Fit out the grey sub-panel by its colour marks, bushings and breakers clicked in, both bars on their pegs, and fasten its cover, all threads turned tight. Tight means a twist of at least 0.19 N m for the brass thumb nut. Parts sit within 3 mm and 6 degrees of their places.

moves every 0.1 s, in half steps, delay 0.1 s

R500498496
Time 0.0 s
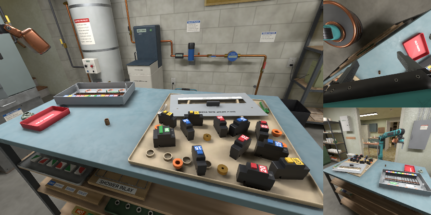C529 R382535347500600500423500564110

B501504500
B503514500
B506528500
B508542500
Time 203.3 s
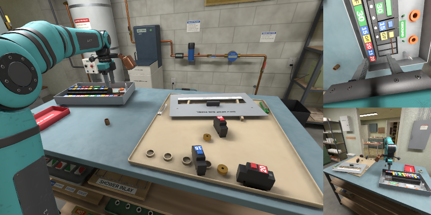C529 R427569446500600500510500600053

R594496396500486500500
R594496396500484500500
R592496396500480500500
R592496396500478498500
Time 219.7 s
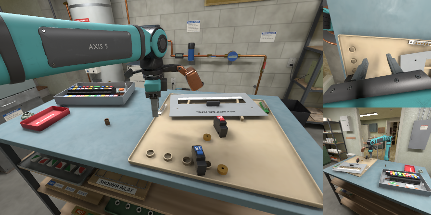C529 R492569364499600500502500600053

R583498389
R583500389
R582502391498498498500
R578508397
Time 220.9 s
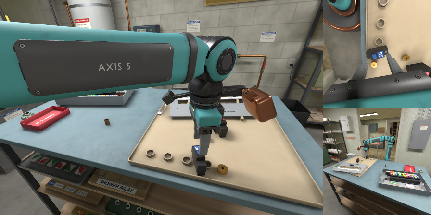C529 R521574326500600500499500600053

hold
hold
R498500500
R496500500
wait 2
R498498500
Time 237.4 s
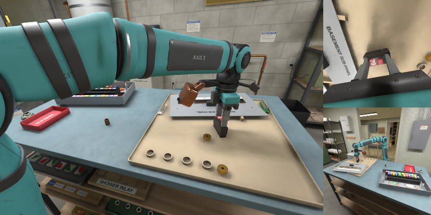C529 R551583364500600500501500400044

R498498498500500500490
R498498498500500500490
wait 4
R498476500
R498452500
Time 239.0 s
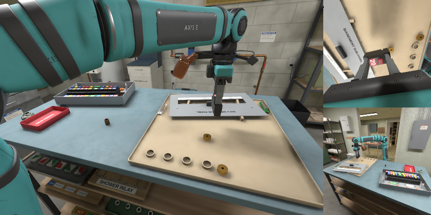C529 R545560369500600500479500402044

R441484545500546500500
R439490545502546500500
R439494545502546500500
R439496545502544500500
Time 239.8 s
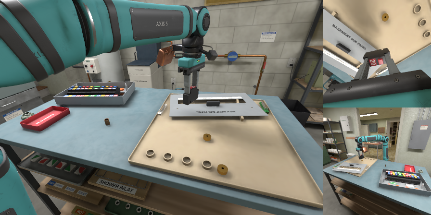C529 R524558386500600499430500429044

R439496545502546500500
R439496545502544500500
R439496545500544500500
R439496545500544500500
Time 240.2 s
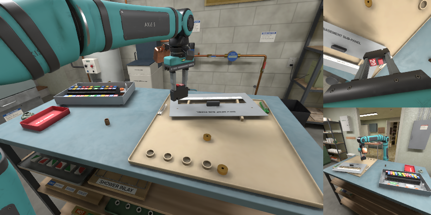C529 R513557394500600500412500452044

R441496545502546500500
R439498545502546500500
R439498545502546502500
R439498545500546502500
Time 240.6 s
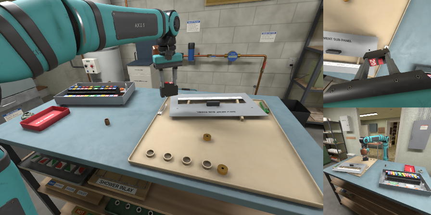C529 R503557402500600500402500479044

R441498545500546500500
R441496545500544500500
R441496545502544500500
R441496545502544500500
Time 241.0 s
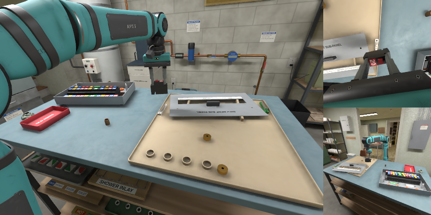C529 R492557410500600499400500507044

R439498545500546500500
R439496545500546500500
R439498545500546500500
R441496545502546500500
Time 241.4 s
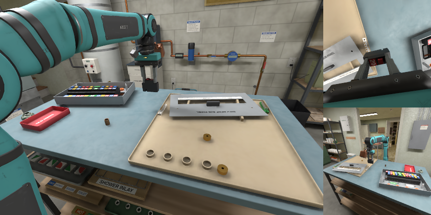C529 R481557419500600499406500535044

R441498545500546500500
R441496545500544500500
R439496545500544502500
R441496543502544500500
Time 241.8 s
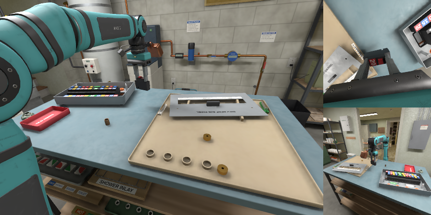C529 R471557427500600499420501560044

R441498543502546500500
R441496543500546500500
R441496545500546502500
R441498545500546502500
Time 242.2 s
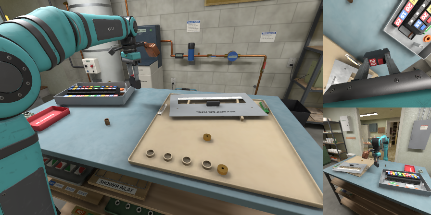C529 R460557436500600500440500580044

R441498545500546500500
R441496543500544500500
R441498545500544500500
R441500545500544500500
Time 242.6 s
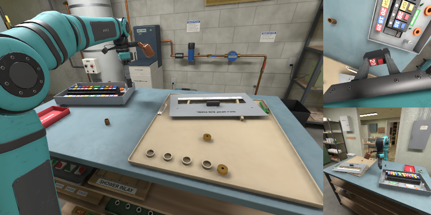C529 R449558444500600500465500594044

R441502543500546500500
R441504543500546500500
R443508543500544502500
R447514540502540502500
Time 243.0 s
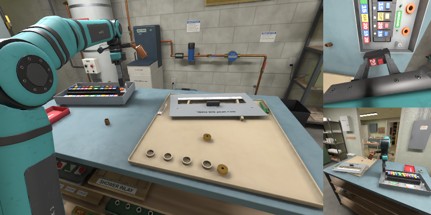C529 R439559452500600500493501600044

R458522531500532500500
R471522518500522500500
R487516507500512500500
hold
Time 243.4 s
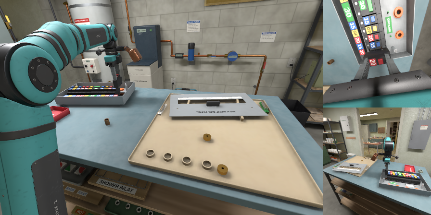C529 R432563458500600499512501599044

hold
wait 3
R500496498
R502496496
hold
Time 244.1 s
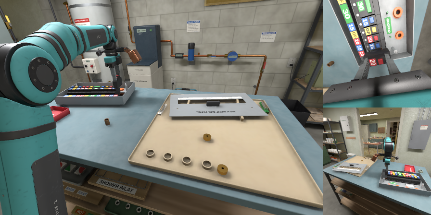C529 R431563458500600500513500599044

R504494496
R502494496
hold
hold
R500510498
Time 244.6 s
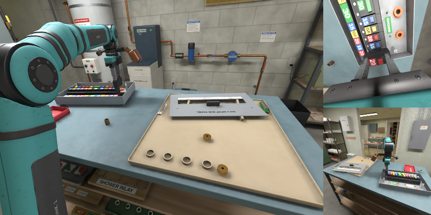C529 R432563458500600500513500599044

R502526498
R502550498
R502564496
R500560496
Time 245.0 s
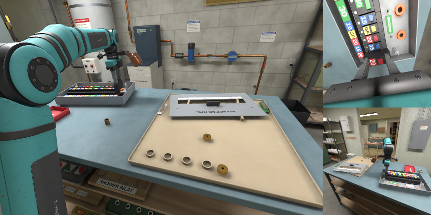C529 R432569458500600500513500599044

R498546498
R498532498
R500528498
R500530496
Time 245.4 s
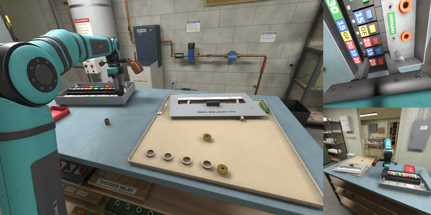C529 R432578458500600500513500599044

R500532496
R500538498
R500546498
R500548500
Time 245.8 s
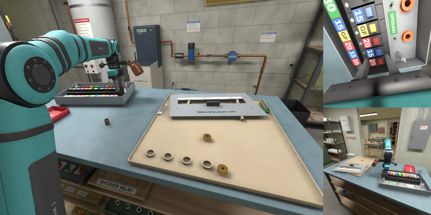C529 R432580458500600502513498599044

R500544498
R500528498
R500512498
R500500498
R500492498
R500490498
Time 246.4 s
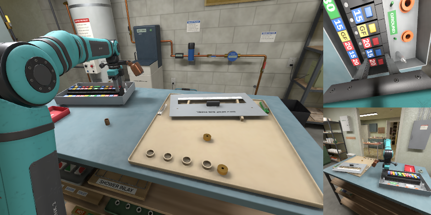C529 R432580458500600501513499599044

hold
hold
hold
R500490496498500500510
R500490496498500500509
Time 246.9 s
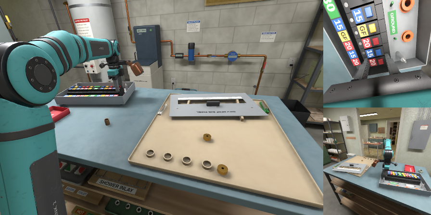C529 R432580458500600501513499599044

hold
hold
R500488498
R502466496
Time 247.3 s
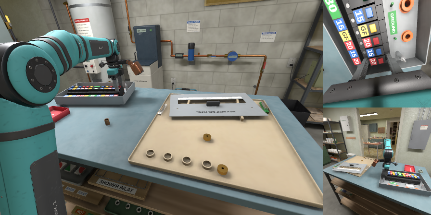C529 R432579458500600500513500599053

R513450489500496502500
R532446475500490500500
R551456460500480500500
R564468451500470500500
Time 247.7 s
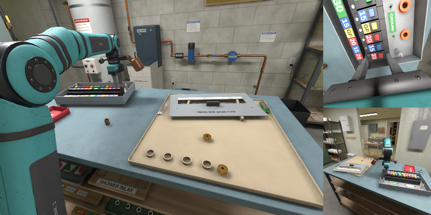C529 R434573457500600500510500599053

R572480446500462500500
R574490444500458500500
R574494444500456500500
R574494444500456500500
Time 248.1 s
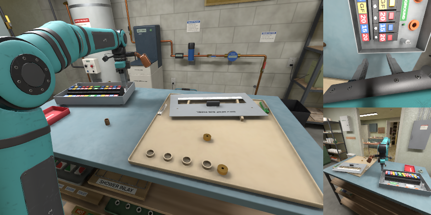C529 R446569448500600500489500599053

R574498444500456500500
R574498444500456500500
R574498444500456500500
R574496444502456498500
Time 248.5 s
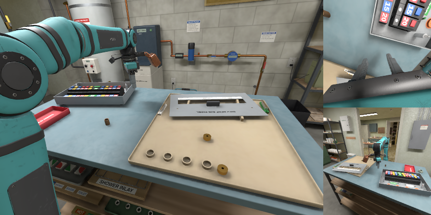C529 R459569438499600500462500593053

R574496444502456498466
R574496444502456498500
R574500444500456500500
R574502446500456500500
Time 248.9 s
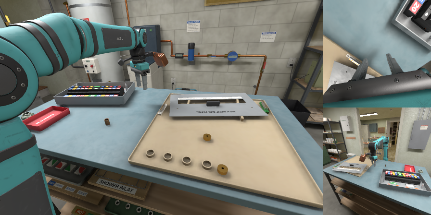C529 R472569429500600500438500579053

R574506444500456500500
R574510446500456500500
R570518446500456498500
R564532451500456498500
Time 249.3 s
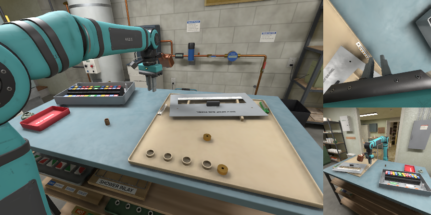C529 R486570420499600500419499559019

R549540460500460498500
R530540476500470500500
R513530489500482500500
R504516496500492500500
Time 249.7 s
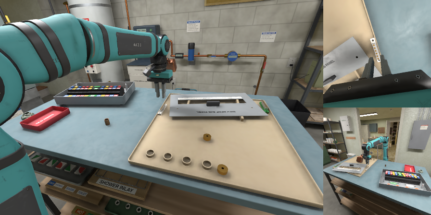C529 R495577413500600500407500537019

hold
hold
hold
R500512498500498500500
R500530500
